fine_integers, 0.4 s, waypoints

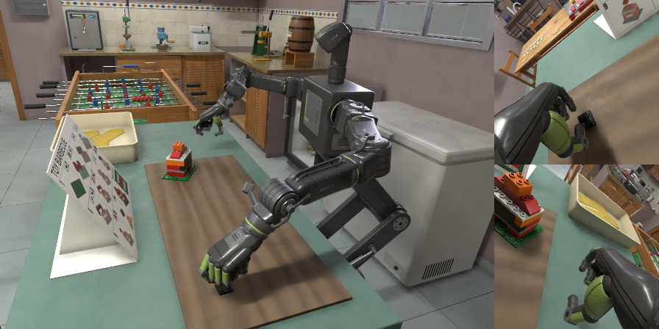R 487 -124 86, 0 -1 -100, 98 -19 1, 28, tips 16 17 107, 16 77 107, 6 44 74, -10 40 66, -21 39 60. L 523 650 37, 1 -1 -100, -97 -24 -1, 13, tips 18 -27 107, 17 -67 108, 6 -43 74, -10 -41 66, -21 -39 60. Base. Camera 606 1221 581, -19 -89 -42, -98 19 4
48710,-12362,8621,24149,19932,-41,2834,1576,1687,10670,1628,7686,10732,610,4356,7409,-987,4027,6574,-2102,3933,5967,52325,64968,3743,24765,-19289,260,1332,1764,-2676,10687,1732,-6695,10770,611,-4321,7367,-971,-4055,6592,-2118,-3882,5973,0,0,0

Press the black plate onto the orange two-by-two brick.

48703,-12347,8623,24156,19937,-31,2837,1571,1697,10663,1607,7755,10711,613,4373,7354,-993,4018,6534,-2074,3937,5977,52340,64776,3755,24788,-19250,249,1324,1762,-2684,10686,1728,-6737,10766,611,-4329,7386,-973,-4060,6591,-2098,-3874,5978,-6,14,1
